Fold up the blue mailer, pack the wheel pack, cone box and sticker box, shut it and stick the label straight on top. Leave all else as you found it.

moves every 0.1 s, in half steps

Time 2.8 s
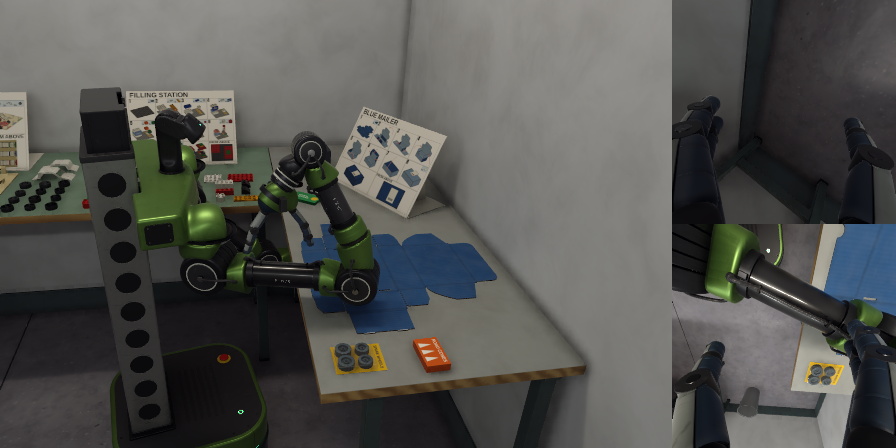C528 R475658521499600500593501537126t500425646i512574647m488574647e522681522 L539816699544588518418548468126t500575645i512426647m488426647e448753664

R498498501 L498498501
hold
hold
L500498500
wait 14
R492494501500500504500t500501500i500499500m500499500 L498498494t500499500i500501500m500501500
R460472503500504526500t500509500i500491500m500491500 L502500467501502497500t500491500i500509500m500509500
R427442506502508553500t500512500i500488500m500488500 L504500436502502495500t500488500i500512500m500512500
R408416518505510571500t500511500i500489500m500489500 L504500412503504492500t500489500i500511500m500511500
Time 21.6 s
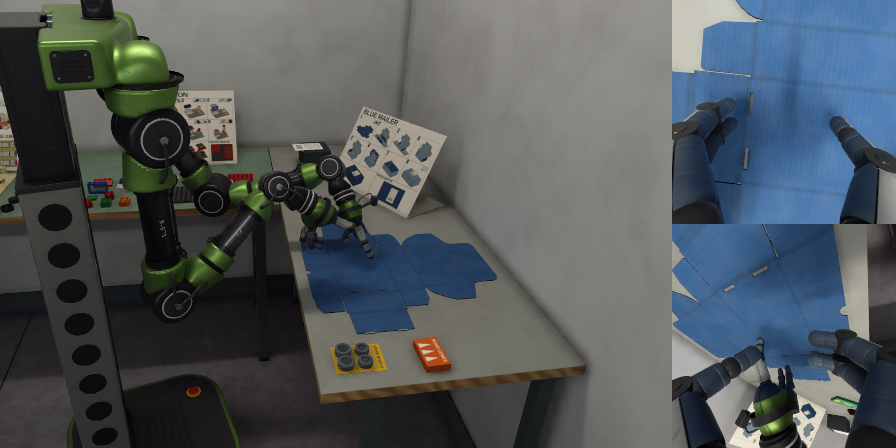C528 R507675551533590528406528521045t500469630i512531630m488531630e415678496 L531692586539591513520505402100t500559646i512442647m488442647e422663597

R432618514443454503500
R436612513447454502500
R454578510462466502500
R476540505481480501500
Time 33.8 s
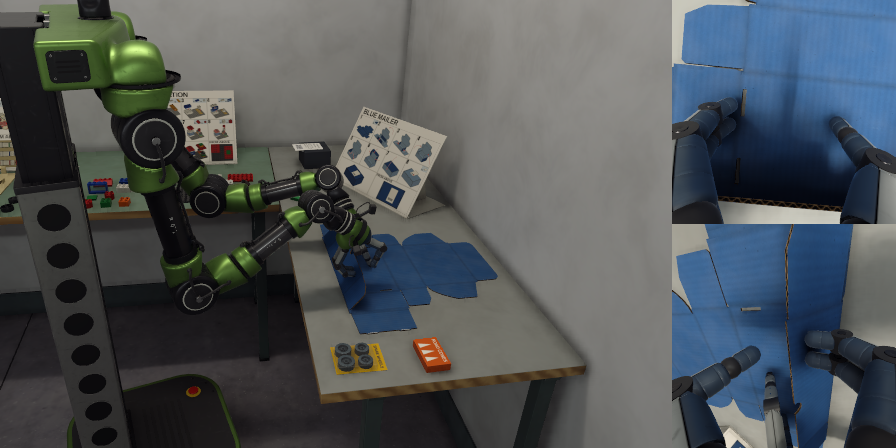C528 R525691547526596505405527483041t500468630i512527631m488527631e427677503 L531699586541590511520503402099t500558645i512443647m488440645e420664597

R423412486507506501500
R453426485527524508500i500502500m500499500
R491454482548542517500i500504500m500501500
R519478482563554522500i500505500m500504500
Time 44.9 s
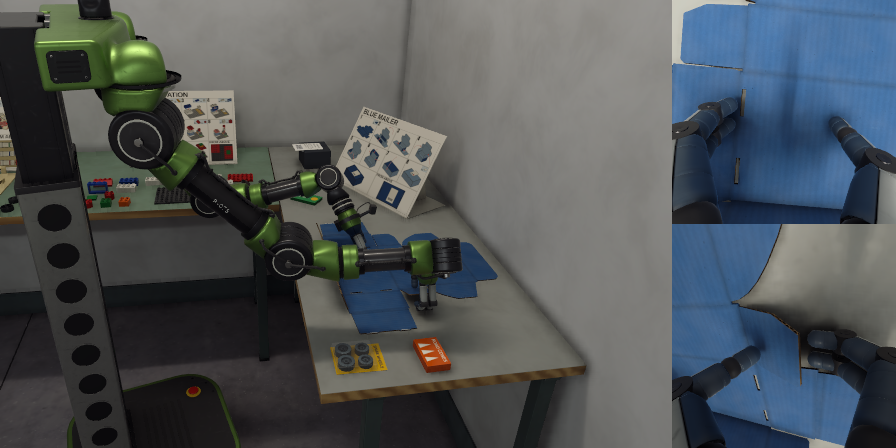C528 R562703534495597525518526405045t500468630i512530631m488530631e482650500 L531699586541590511520503402099t500558645i512443647m488440645e420664597

R491486553
R492470551
R495460547497500499500
R500458548495500498500
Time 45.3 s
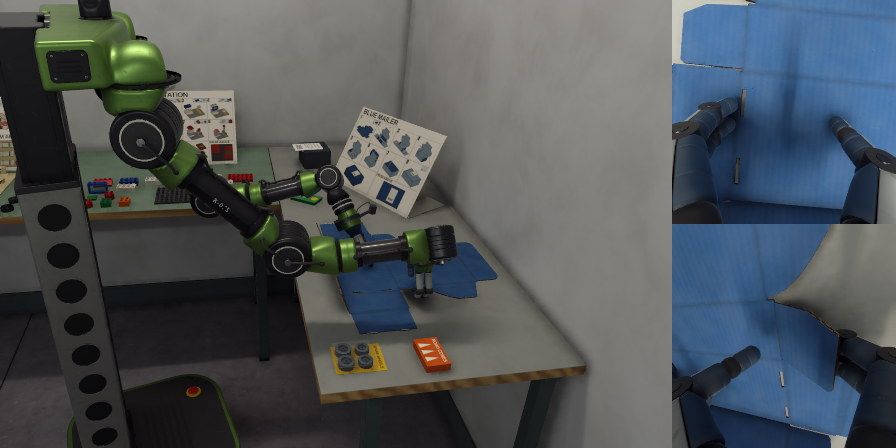C528 R561698544495597525518525405045t500468630i512531631m488531631e481651504 L531699586541590511520503402099t500558645i512443647m488440645e420664597

R500466554490500497500
R501480562487500499500
R501494566484500498500t500504500
R501510566484500498500t500512500
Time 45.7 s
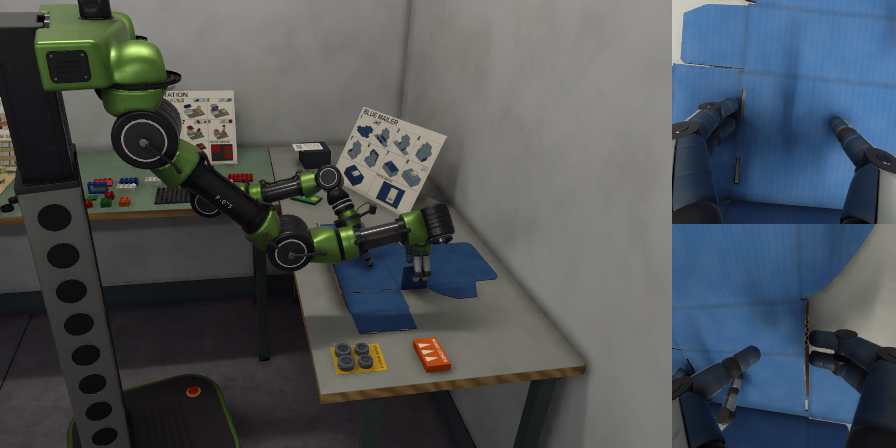C528 R560694552496598519518520404046t500469630i512531631m488531631e482650510 L531699586541590511520503402099t500558645i512443647m488440645e420664597

R499524563484500498500t500512500
R499536556486500497500t500512500
R495544547488500498500t500499499i500498499m500498499
R497536529t500499498i500497499m500496499
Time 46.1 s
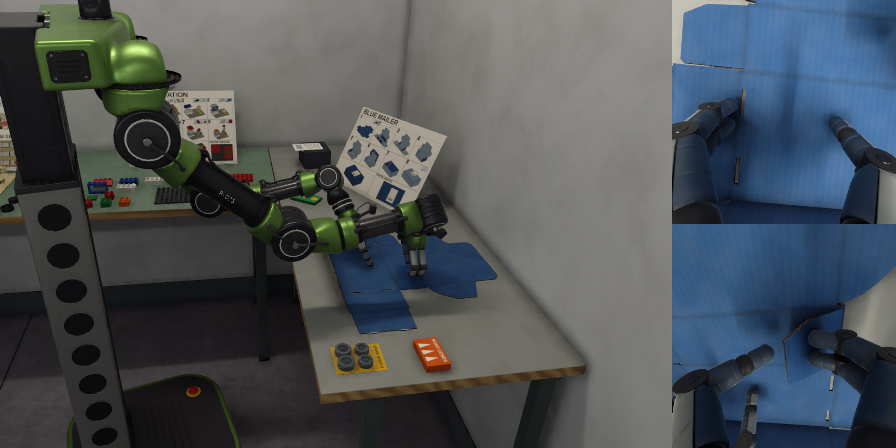C528 R560699563498600509519510402032t500482629i512530630m488531631e482648516 L531699586541590511520503402099t500558645i512443647m488440645e420664597

R498520512496500500500t500501498i500494499m500493499
R504498490493500499500t500504498i500494499
R507484474488500498500t500504499m500495499
R508476460486502497500t500503499i500496499m500496499
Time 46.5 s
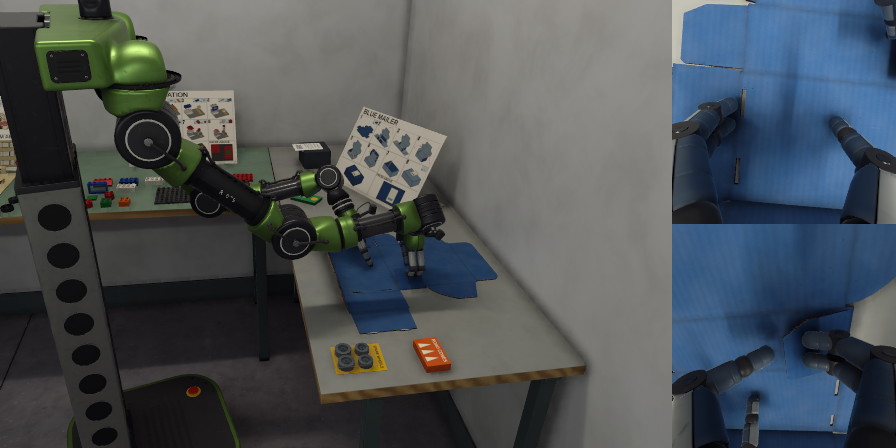C528 R560700563499600505519505402025t500483627i512525629m488524629e482648517 L531699586541590511520503402099t500558645i512443647m488440645e420664597

R510476455483502496500t500504499i500496499m500497499
R510484451484500498500t500504499i500496500m500497500
R511492448484500498500t500501501i500499501m500499501
R511498446487500499500t500500501i500500501m500499501
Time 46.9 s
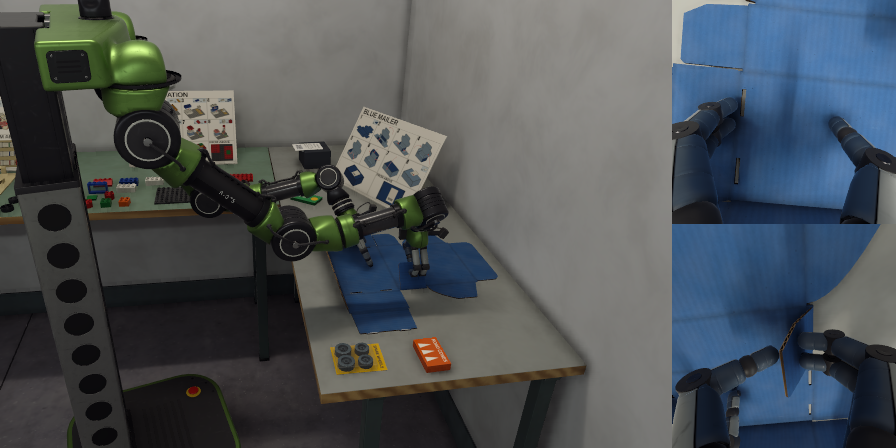C528 R561696554501600496518496402018t500487626i512521629m488521629e482648516 L531699586541590511520503402099t500558645i512443647m488440645e420664597

R510500451487500499500t500501501i500499501m500498501
R507502465t500502500i500498500m500497500
Rt500500502i500498501m500498501
Ri500496501m500496501
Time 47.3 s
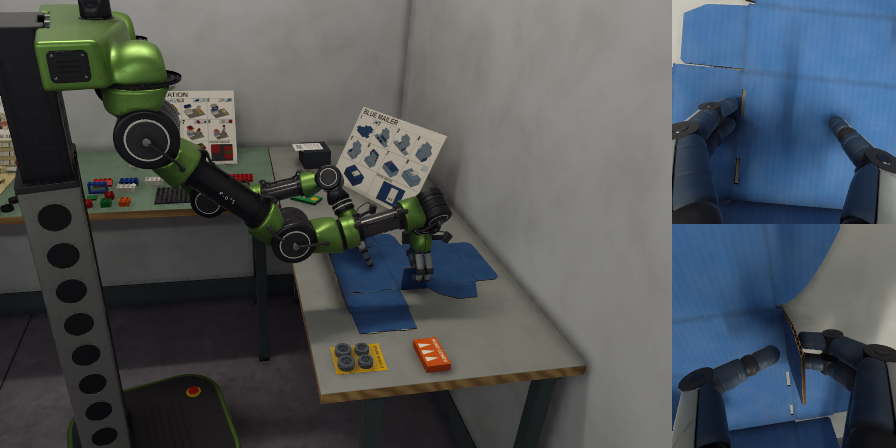C528 R563696548502600491518490402015t500487627i512520630m488520630e483648514 L531699586541590511520503402099t500558645i512443647m488440645e420664597

Rt500503502i500496501m500496501
Ri500495500m500495500
Rt500505500i500495500m500495500
Rt500505500i500495500m500495500
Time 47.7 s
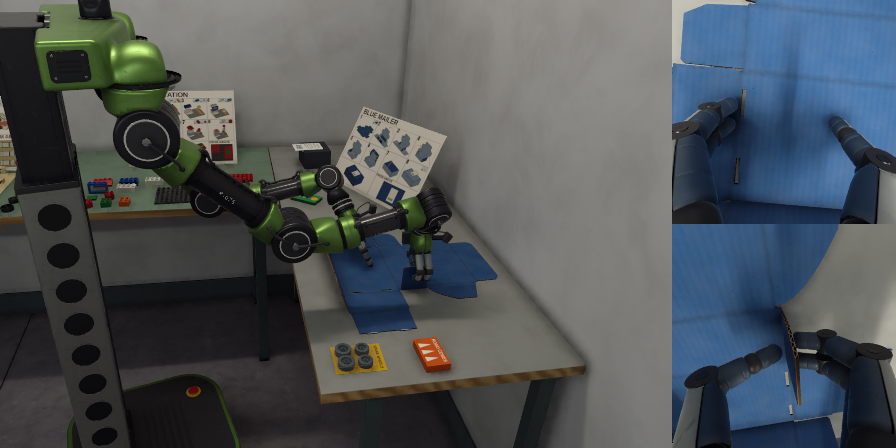C528 R563696547502600490518490402009t500490630i512515631m488515631e483648514 L531699586541590511520503402099t500558645i512443647m488440645e420664597

Rt500505500i500495500m500495500
Ri500495500m500495500
Rt500501500i500495500m500499500
Rt500504497i500498498m500497498
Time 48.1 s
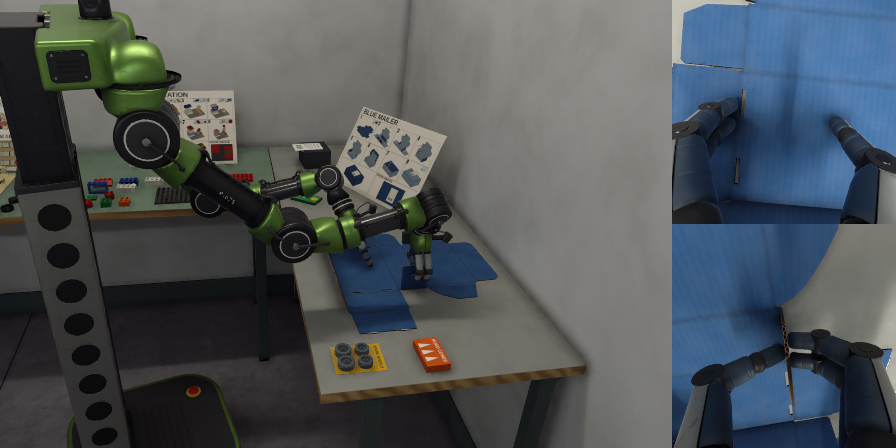C528 R563696547502600490518490402000t500493630i512510631m488511631e483648514 L531699586541590511520503402099t500558645i512443647m488440645e420664597

Rt500508494i500495496m500494496
Rt500512490i500492494m500491494
Rt500511492
Ri500492496m500491496
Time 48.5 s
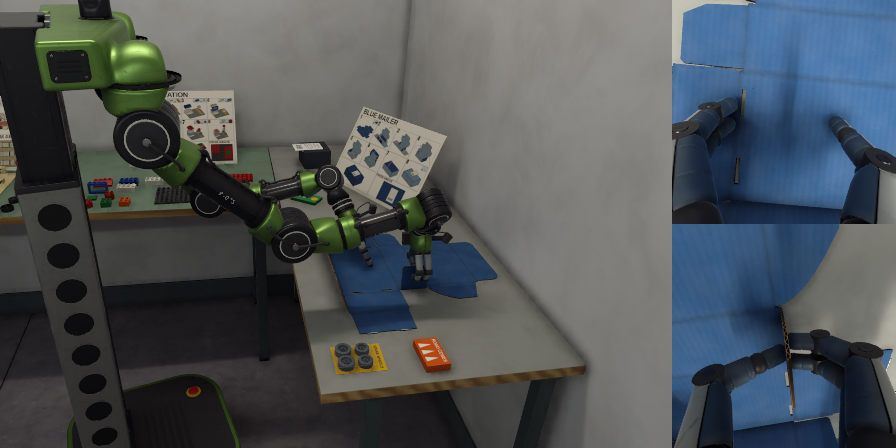C528 R563696547501600490518490402000t500495628i512510630m488510630e483648514 L531699586541591511520503402099t500558645i512443647m488440645e420664597

hold
hold
R503498501
R502496499
hold
hold
R503498501
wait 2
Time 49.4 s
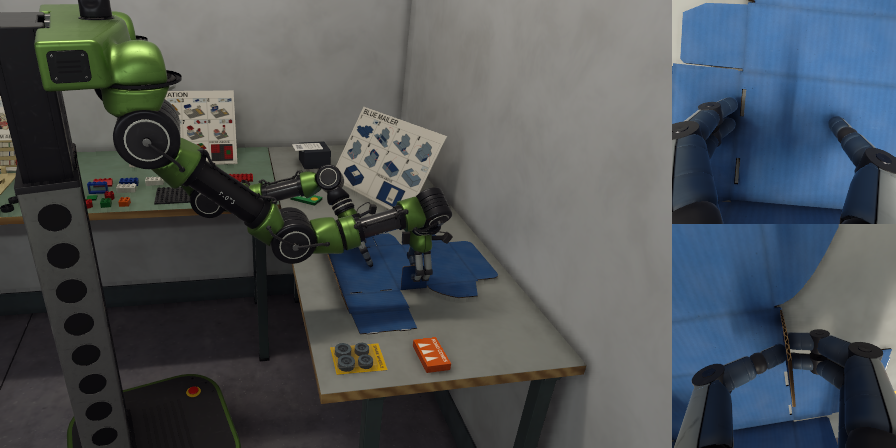C528 R563696547501600490518490402000t500495628i512510630m488510630e483648514 L531699586541591511520503402099t500558645i512443647m488440645e420664597

R488490503494504481500
R475482503491506463500
R461476505488512449500
R454480503489516446500
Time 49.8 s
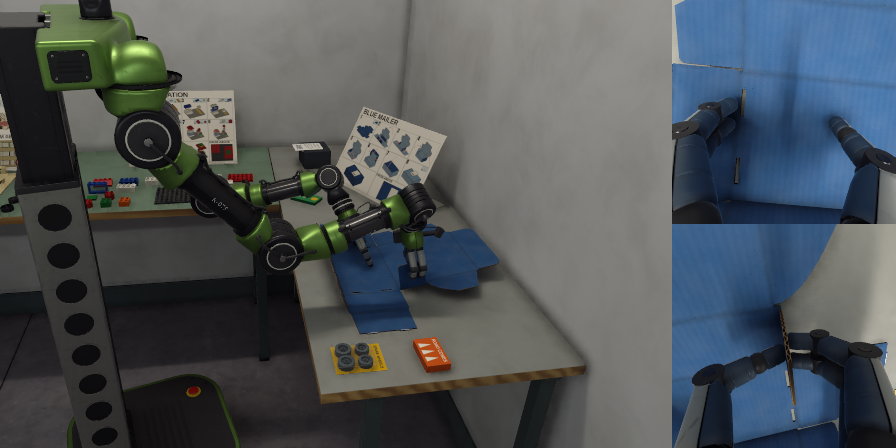C528 R560694547518597486513484402000t500495629i512510630m488510631e472657514 L531699586541591511520503402099t500558645i512443647m488440645e420664597

R451486502492520447500
R449492503496522448500t500510493m500491493
R449498503499524449500
R449506503503526449500
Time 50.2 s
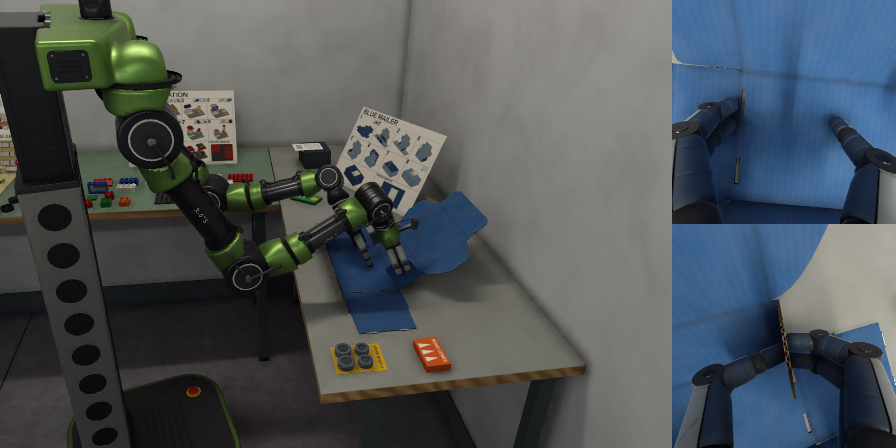C528 R553691547546587480495480402000t500495629i512509629m488510631e452670511 L531699586541591511519503402099t500558645i512443647m488440645e420664597

R451512502508528449500
R454518503512528450500
R458524502517526452500
R462526502519524456500
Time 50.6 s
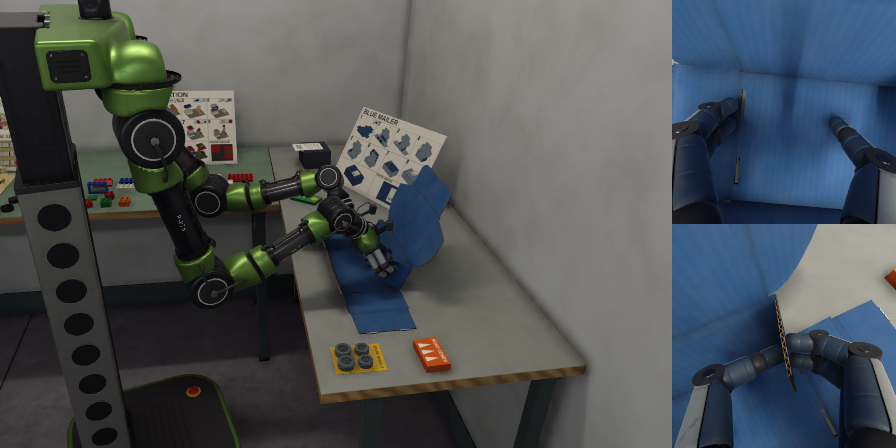C528 R547693547566571476474491404000t500495629i512509629m488511631e433676506 L531699586541591511519503402099t500558645i512443647m488440645e420664597

R473522502513516469500i500494498m500489492
R484516504
R493510505502502495500
hold
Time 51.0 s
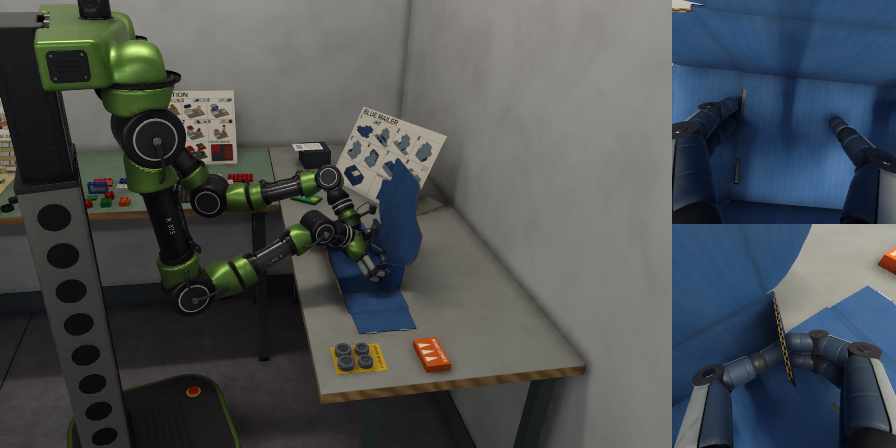C528 R544694547574563475467501406000t500495629i512509629m488511631e425678502 L531699586541590511519503402099t500558645i512443647m488440645e420664597

hold
hold
Rt500512492i500493498m500487491
R496512501t500513491i500492497m500486490
R496518501
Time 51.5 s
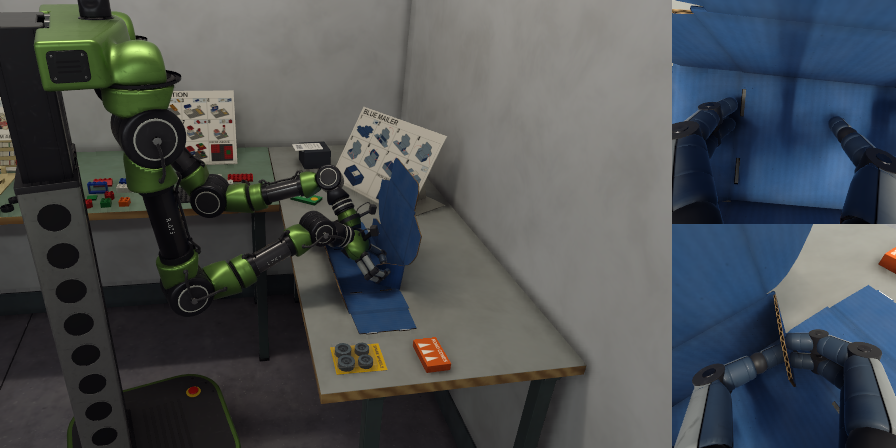C528 R544694547574562475467502406000t500495629i512509629m488511631e424678502 L531699586541590511519503402099t500558645i512443647m488440645e420664597

R497524503m500485489
R499528503
R501530502
R500530500
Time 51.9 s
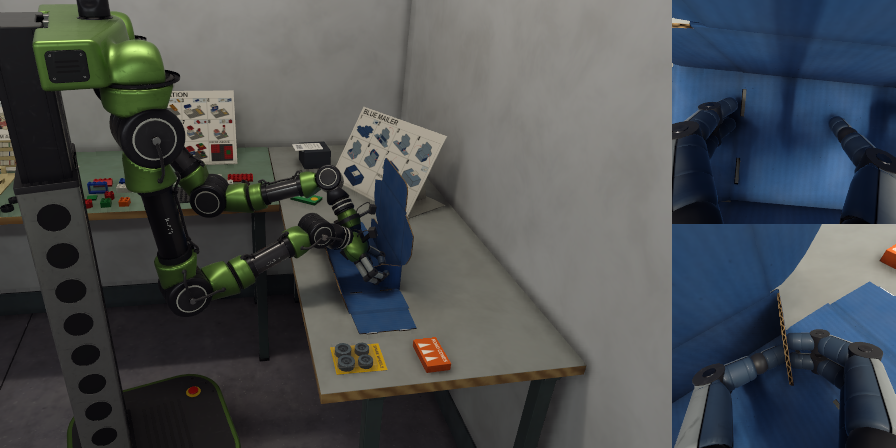C528 R543696547575562475467502406000t500496628i512510629m488511631e424678502 L531699586541590511519503402099t500558645i512443647m488440645e420664597

R502530499
R504530500
R504534500
R502536499t500512491i500489494m500488493
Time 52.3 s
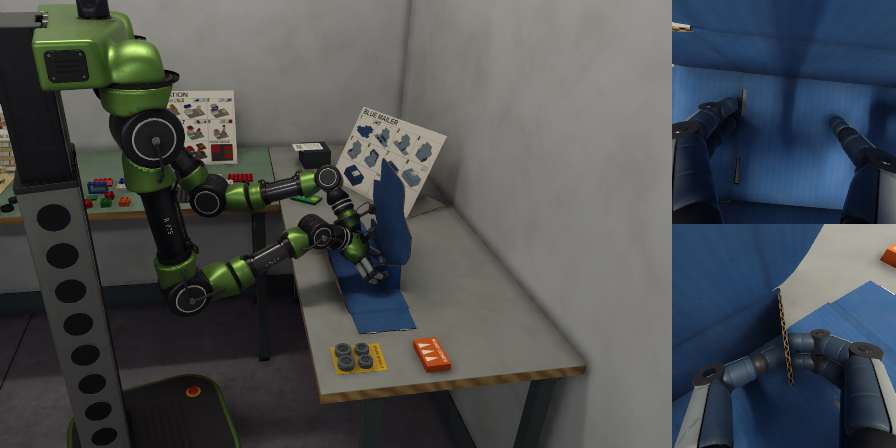C528 R543696547575561475467502406000t500497627i512510630m488511630e424678502 L531699586542590511519503402099t500558645i512443647m488440645e420664597

L494546502
R502534499
R502534499
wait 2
R502536499 L502530499502500506500
R502538499 L506510498t500496501i500505500m500507502
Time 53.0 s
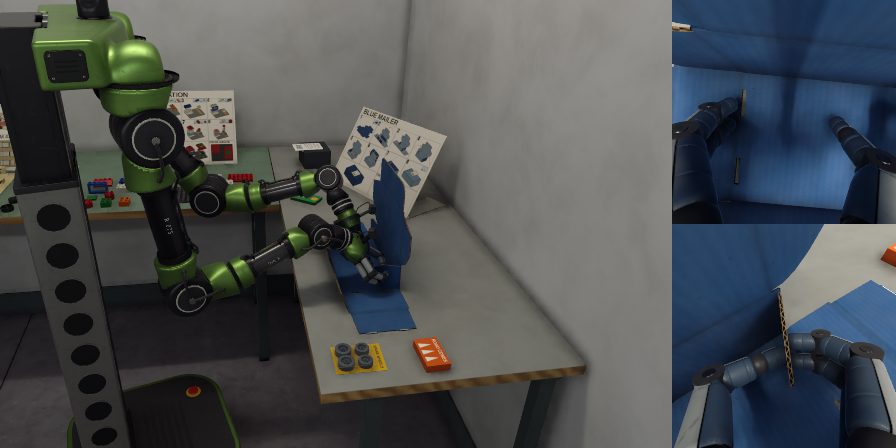C528 R543696547575562475467502406000t500497626i512510629m488511630e424678502 L531699586542590511520503402099t500558645i512443647m488440645e420664597

L501472513t500487501i500511500m500513502
L491434532504500500500t500478500i500518500m500521502
L487414542513510480500t500472498i500521499m500524500
L482424540525522460500t500474495i500522497m500523498
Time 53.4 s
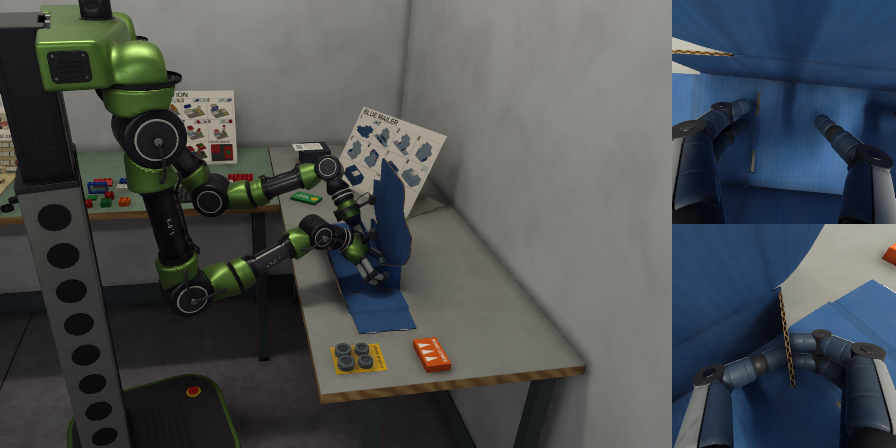C528 R544697547574562475467502406000t500497625i512511629m488512630e424678502 L530691590543589513518505402061t500538646i512460647m488458647e420664598

L481446533537532446500t500505496i500499495m500501496
L489466522530526458500t500504486i500501485m500502485
Lt500504487i500500486m500501486
L501496504t500498497i500498500m500498500
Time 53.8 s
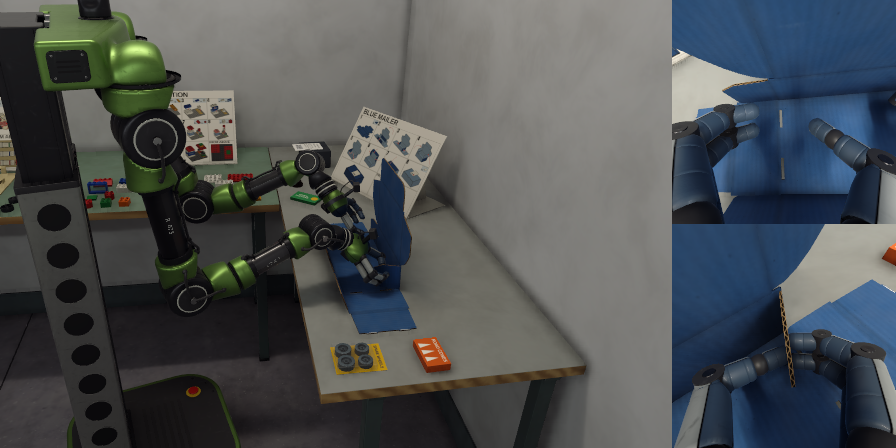C528 R543697547574562475467502406000t500497625i512511629m488512630e424678502 L528683594565574518507518402049t500534637i512468637m488467638e410669599

L503502501t500502499i500497499m500497499
R499534498 Lt500500499i500500499m500500499
L502502499t500491494i500508494m500508494
Lt500484492i500512494m500512494
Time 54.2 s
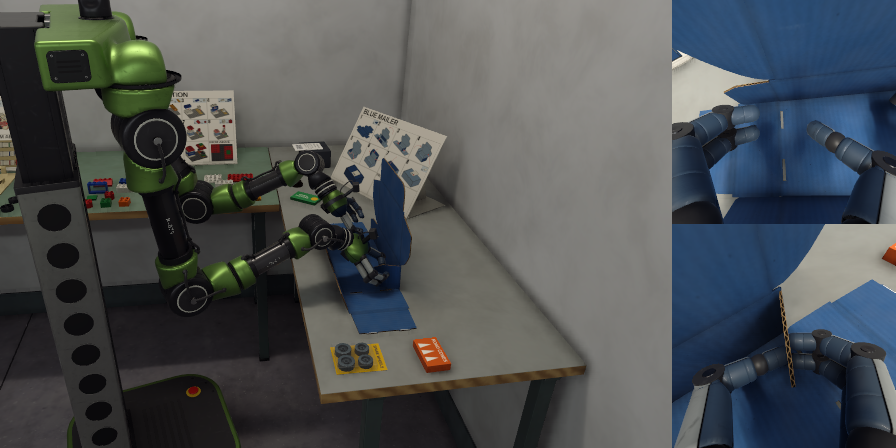C528 R543697547574562475467502406000t500497625i512511629m488512630e424678502 L528683595566573519506519402045t500531632i512469633m488469634e410669599

Lt500501498i500501498m500501497
L501498502503502497500
L494488511507510486500
L489476522517520472500
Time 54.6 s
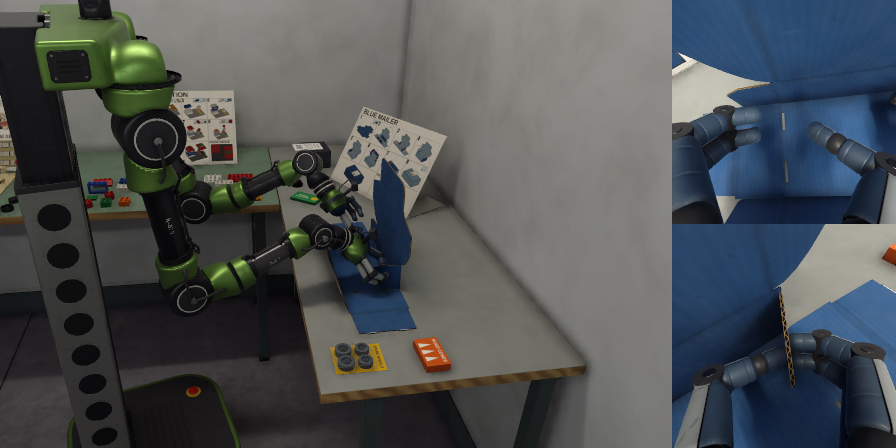C528 R543697547574562475467502406000t500497625i512511629m488512630e424678502 L527682596570569519504522402044t500531629i512471631m488470630e409670599

L486468536535530458500t500501500
L486462546551534449500
L487460553560536446500
L489460558567536447500
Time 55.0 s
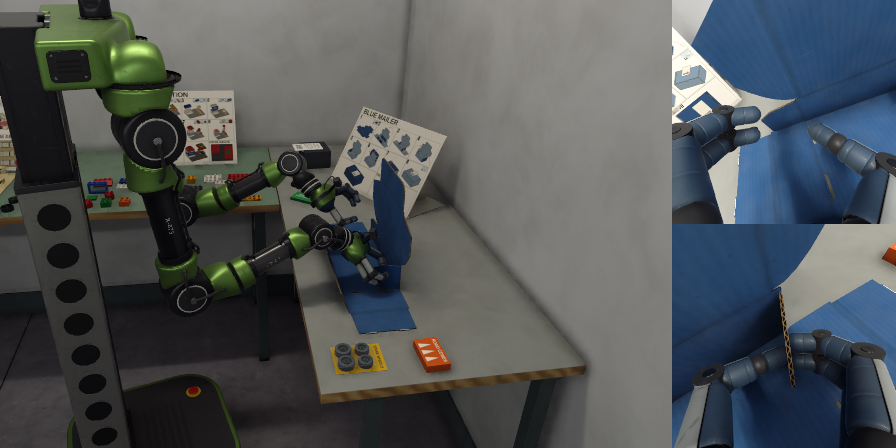C528 R543697547574562475467502406000t500497625i512511629m488512630e424678502 L525674603590541518496549413045t500532629i512470631m488470630e398674600

L491464564571534452500
L493466569575532457500
L494468571579530462500
L497468572581530465500
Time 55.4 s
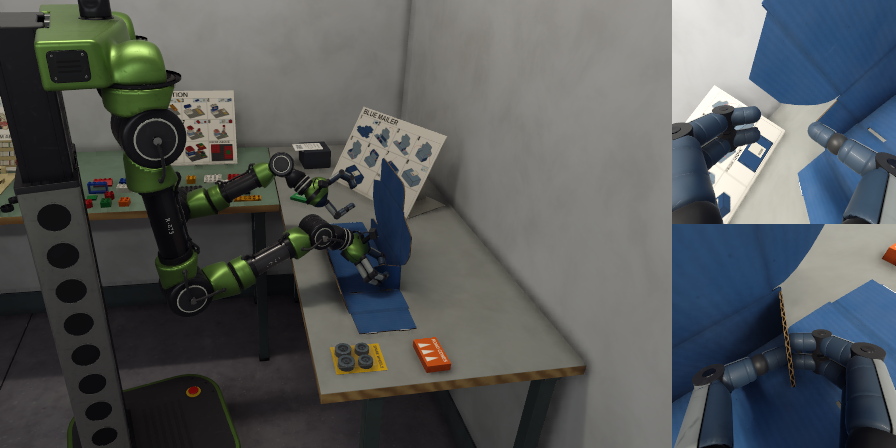C528 R543697547574562475467502406000t500497625i512511629m488512630e424678502 L524667615599510511498583444045t500532629i512470631m488470630e390676601

L499474572583530471500
L501476571585530475500
L503482568586530478500
L506486562586532483500
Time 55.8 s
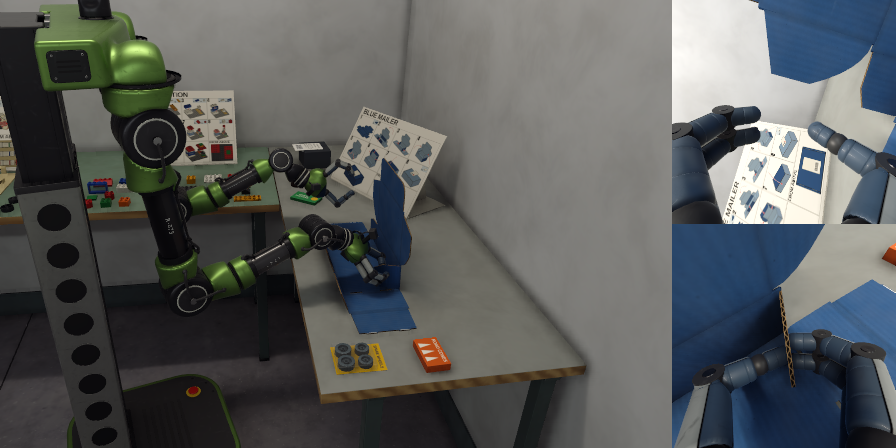C528 R543697547574562475467502406000t500497625i512511629m488512630e424678502 L523662627600493493506599490045t500532629i512470631m488470630e390676604

L508494557586534489500
L509500550586536494500
L512508540584538499500
L516514530582540501500
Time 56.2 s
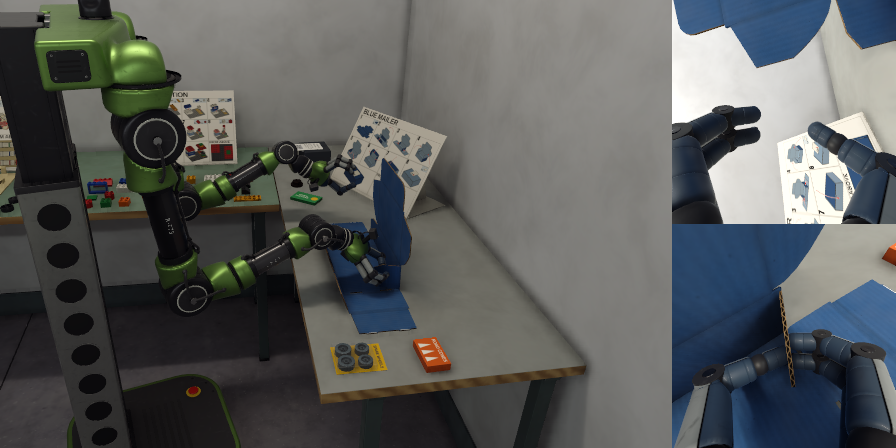C528 R543697547574562475467502406000t500497625i512511629m488512630e424678502 L524662634596498472512594532045t500532629i512470631m488470630e395674609

L520522518580544507500
L524528506579548509500
L528536489576554512500
L531546475571558515500
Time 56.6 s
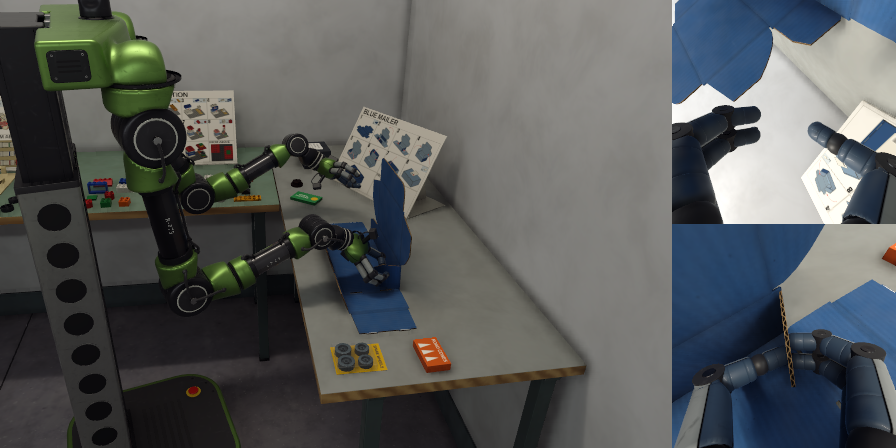C528 R543697547574562475467502406000t500497625i512511629m488512630e424678502 L528668635582524448525567570045t500532629i512470631m488470630e404670615

L534556456564562520500
L537564442559566524500
L541570425552570528500
L544574416544572534500
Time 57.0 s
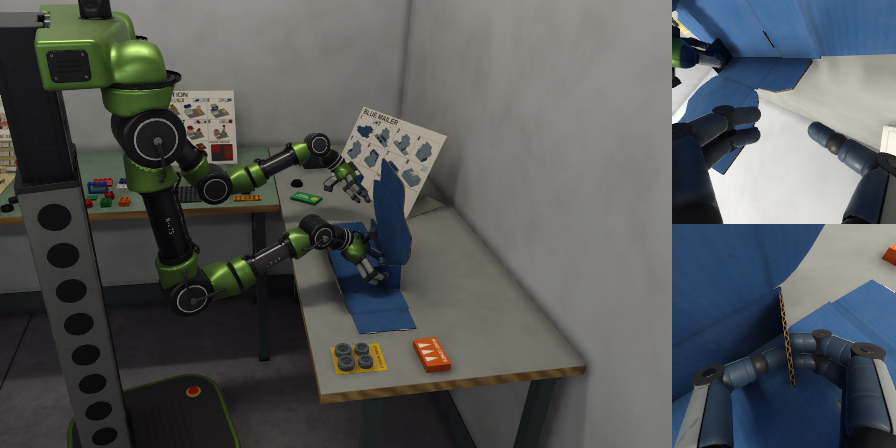C528 R543697547574562475467501406000t500498625i512511629m488512630e424678502 L534679624552554434547547575045t500532629i512470631m488470630e417663617

L543574409534572540500
L539568415524564544500
L525546438513544533500
hold
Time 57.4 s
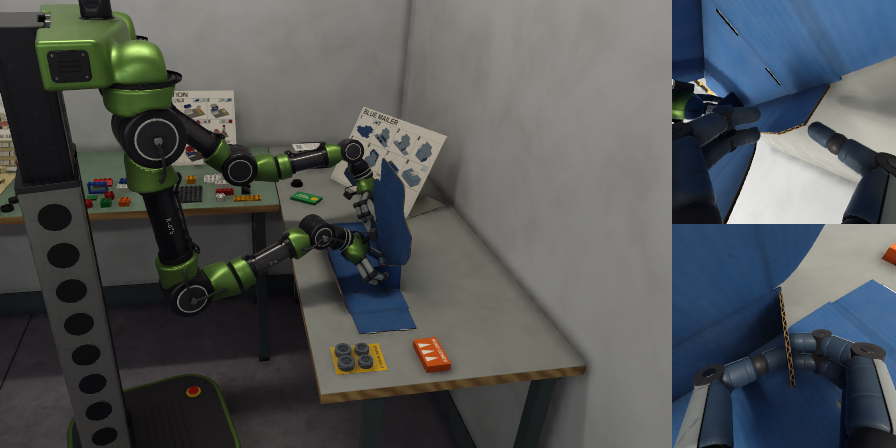C528 R544697547574562475467502406000t500498625i512511629m488512630e424678502 L539690611514570430560550562045t500532629i512470631m488470630e437647616

hold
L500502500501500502500
hold
hold
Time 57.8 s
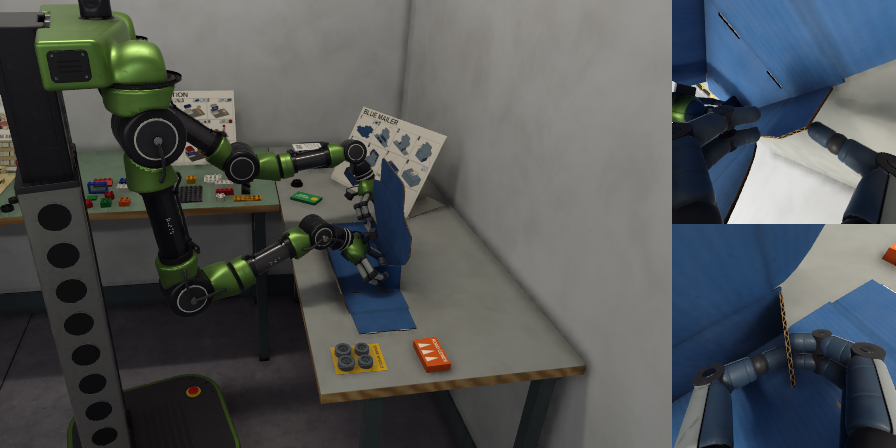C528 R544697547574562475467501406000t500498625i512511629m488512630e424678502 L539691611512571430560551562045t500532629i512470631m488470630e439645616

L480506489
L461508477498496501500
L443508467493490503500
L441502461489482504500
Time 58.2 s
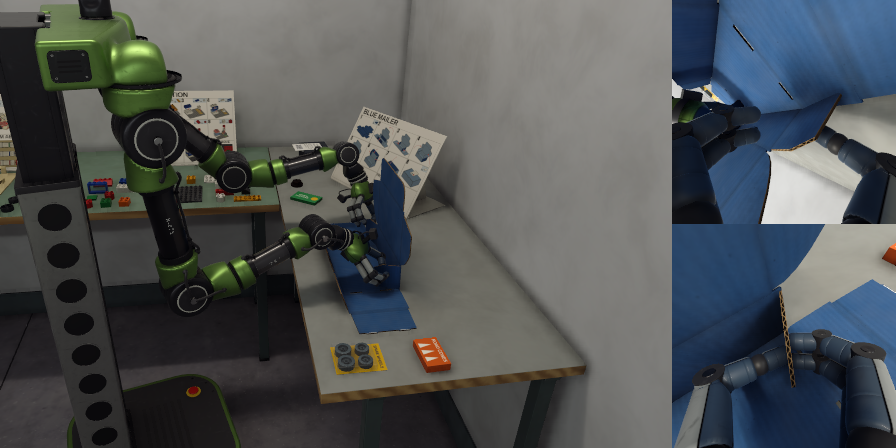C528 R544697547574562475467501406000t500498625i512511629m488512630e424678502 L534691608513570430558552563045t500532629i512470631m488470630e433652614

L451500453485476506500
L462500444481474507500t500499500
L475500439480472508500
L486498434480470508500
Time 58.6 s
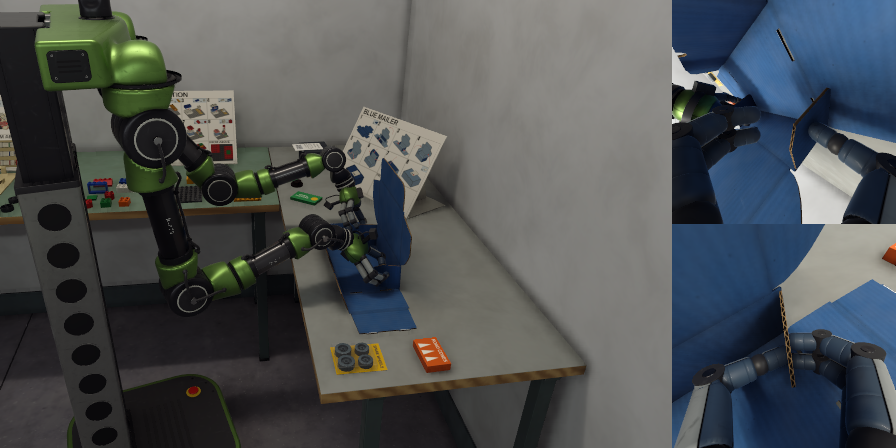C528 R544697547574562475467501406000t500498625i512511629m488512630e424678502 L526691598523563426545561566045t500532630i512470631m488470630e424660610

L504498434480468508500
L519496434480468508500t500498500
L533500433478472509500
L546498436480474508500t500495500
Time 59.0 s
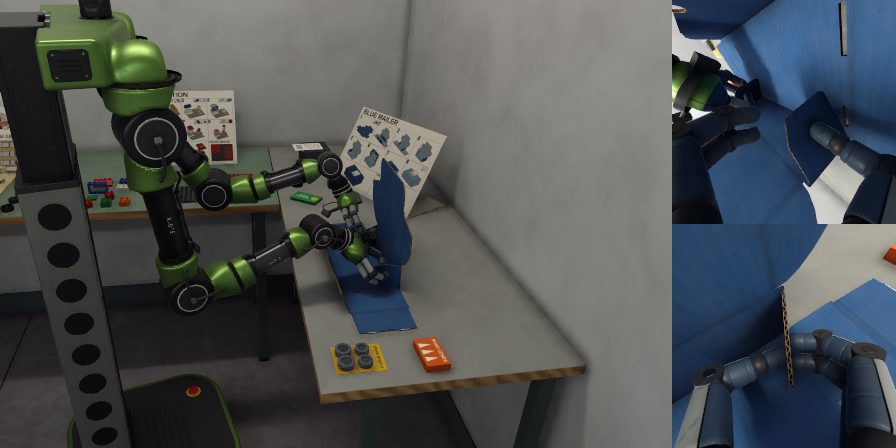C528 R544697548574562475467502406000t500497625i512512629m488512630e424678502 L529690588535556425529570565046t500533629i512470631m488470630e421663606

L556498445481476507500
L557496460485478506500t500497500
L542498477491484504500
hold
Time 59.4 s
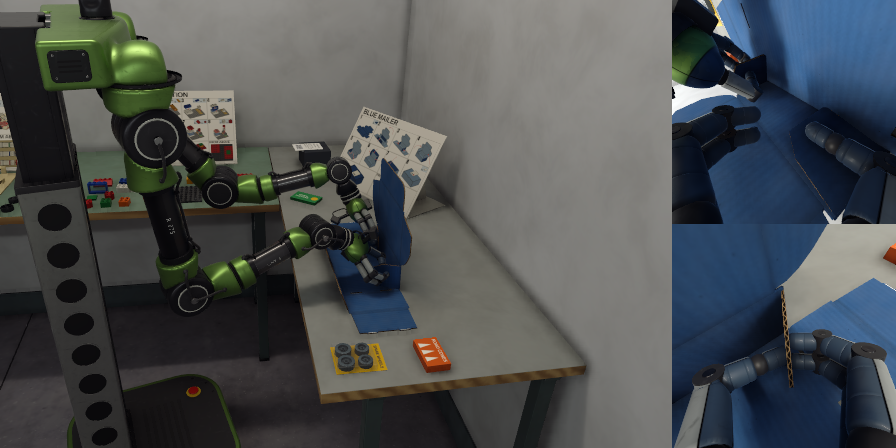C528 R544697548574562475467502406000t500497625i512512629m488512630e424678502 L538689582542551425519576562042t500529629i512470631m488470630e426659604

hold
Lt500501501
hold
Lt500502501
Lt500502500
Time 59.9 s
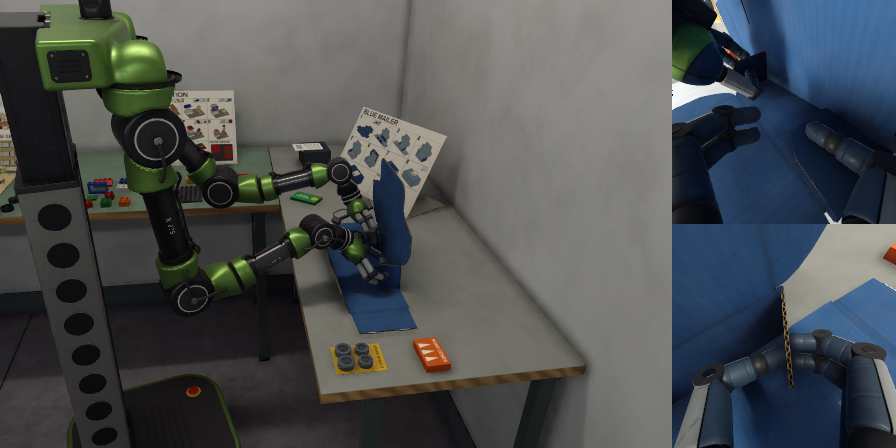C528 R544697548574562475467502406000t500497625i512512629m488512630e424678502 L538689582543550425519576562043t500530630i512470631m488470630e426659603

L502502499
L504504499
Lt500501500
Lt500501500
L502500499
Lt500501500
hold
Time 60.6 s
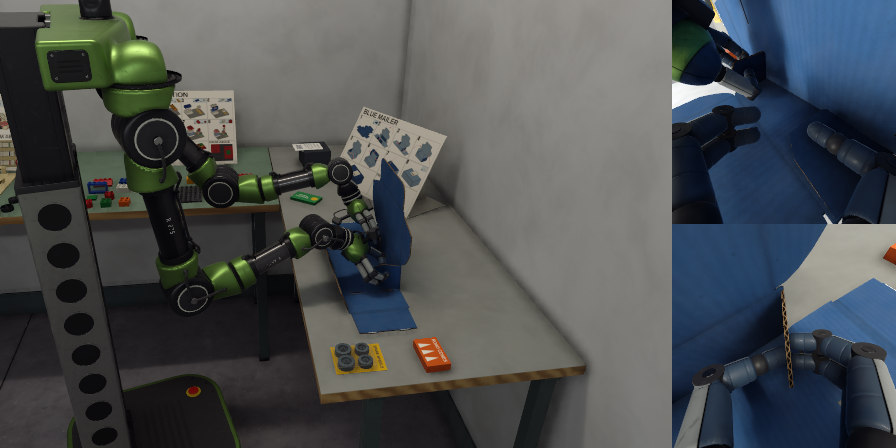C528 R544697548574562475467502406000t500497625i512512629m488512630e424678502 L538690582543551425519576562044t500531630i512470631m488470630e427659603

R500528496 L494474500t500501500
R505518496 L478426500
R509508496 L470390501494494496500
R514496497 L475386502484482491500
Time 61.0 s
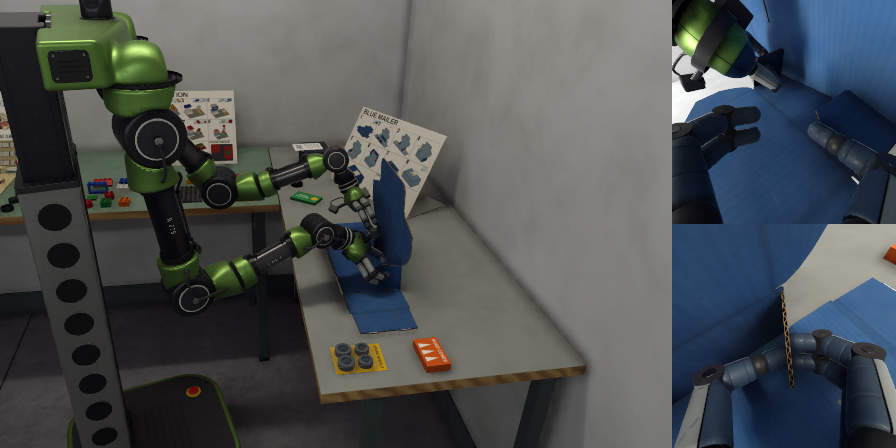C528 R544697548573563475467501406000t500497625i512511629m488512630e424678502 L535677582545549425518577561045t500532630i512470631m488470630e425660603

R514492497 L482404503470466489500
L486424503454450486500
L483438507442442489500t500499500
L479448513434440492500
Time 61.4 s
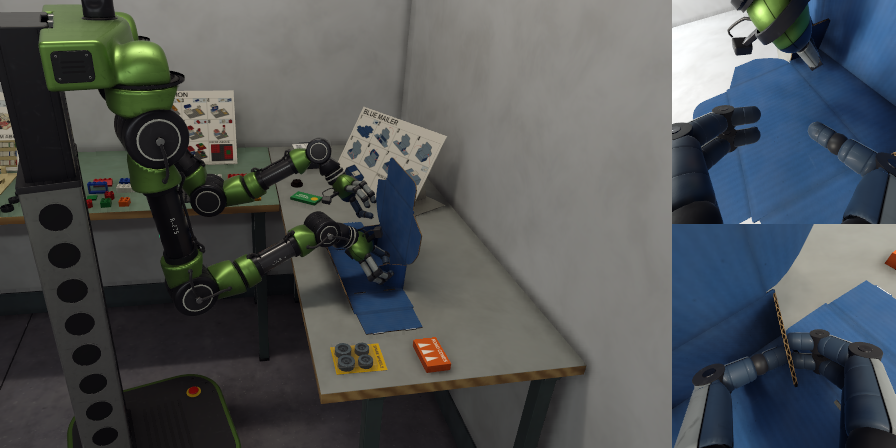C528 R546696547573563475467501406000t500497626i512510630m488512631e426678503 L534665583565530430510588547045t500532630i512470631m488470630e416666603

L478454520431442495500
L477460524428444499500
L474466528425446502500
L471470531425448506500
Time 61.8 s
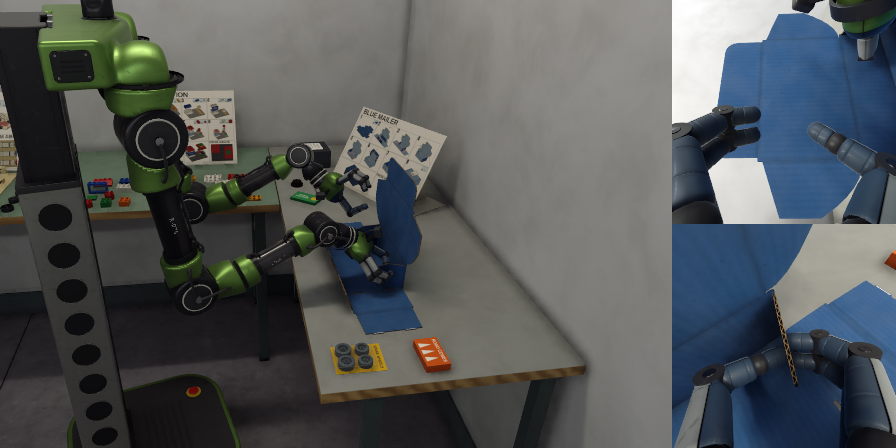C528 R546696547573563475467501406000t500497626i512510630m488512631e426678503 L531656587589501454501600504044t500531630i512470631m488470630e404672602

L469474536424452509500
L466478539423454512500
L466484544421456512500
L463488547420458515500
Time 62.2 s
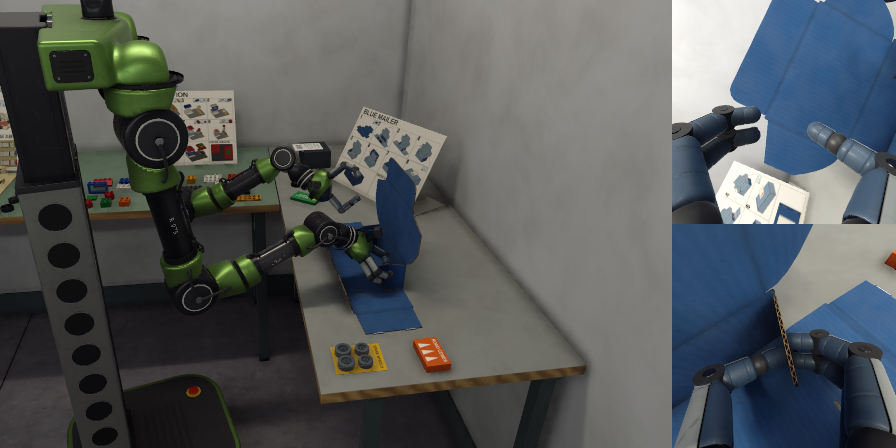C528 R546696547573563475467501406000t500497626i512510630m488512631e426678503 L525652595598492482500591459044t500531630i512470631m488470630e394675601

R496506500 L462492550421460517500
R491516499 L458496551419462519500
R487526499 L457502554420462521500
R487532499 L456508557419464524500
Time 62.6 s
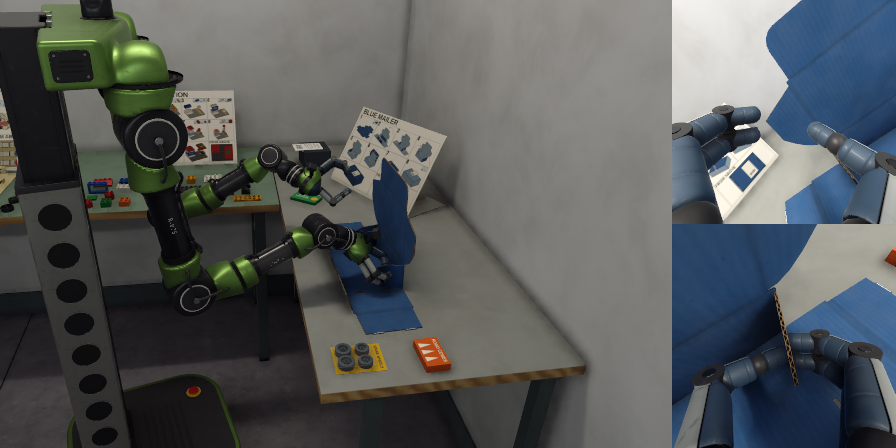C528 R545697547574562475467501406000t500497626i512510630m488512631e425678502 L518652605600501507505562422044t500531630i512470631m488470630e386677600

R487534499 L454514557419466524500
R487534499 L454520557420466526500
R487534499 L455526559421468528500
L454532557421468530500
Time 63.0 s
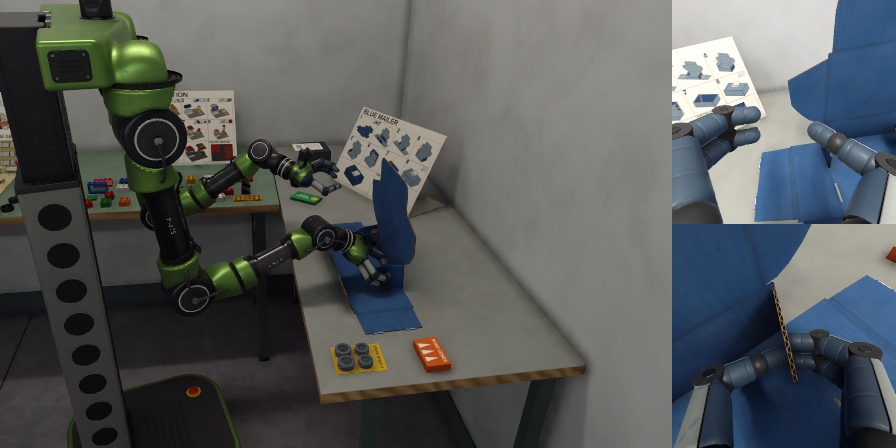C528 R545698547574562475467502406000t500497626i512510630m488512631e424678502 L510656615595523521516520403044t500531630i512470631m488470630e381678600

L455536555420470532500
L454542551422472536500
L455550544422474538500
L459556538424476541500
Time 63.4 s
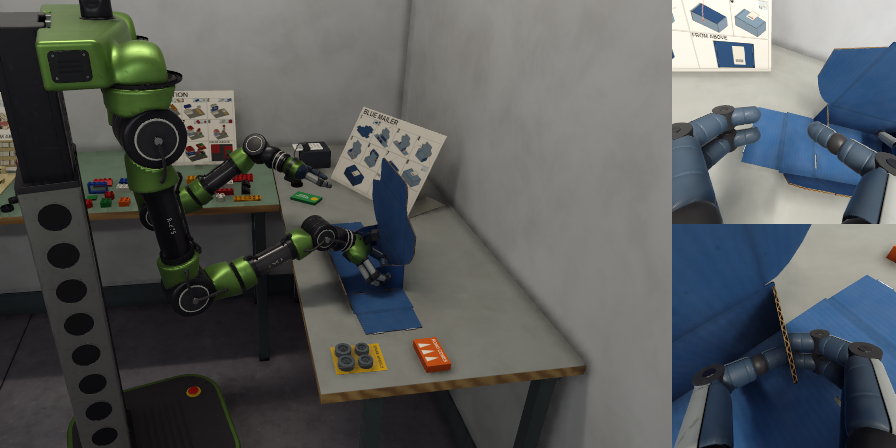C528 R545698547574562475467502406000t500497626i512510630m488512631e424678502 L502664623584552518532480407044t500531630i512470631m488470630e379678601

L464564528424480546500
L468566517426484551500
L473572502430490556500
L480574489433496559500
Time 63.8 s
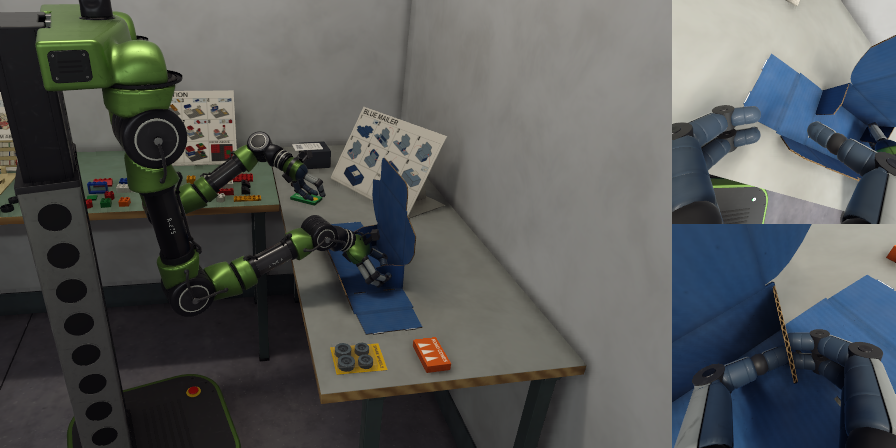C528 R545698547574562475467502406000t500497626i512510630m488512631e424678502 L496677625563577495550455426044t500531630i512470631m488470630e382677604

L490578470437504564500
L499578455441512569500
L507574443447520571500
L514568432452524573500
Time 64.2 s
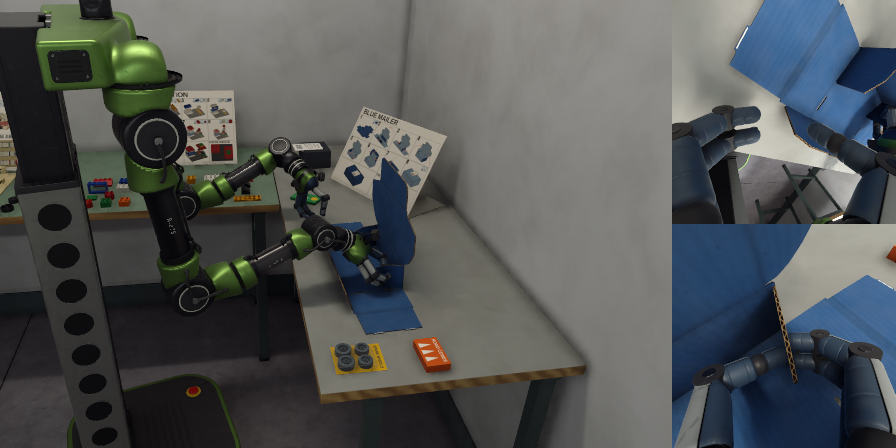C528 R545698547574562475467502406000t500497626i512510630m488512631e424678502 L495689618533588466562453438044t500531630i512470631m488470630e393674610

L518562428457528575500
L521556425462530578500
L518542437472526563500
L510522461483516539500
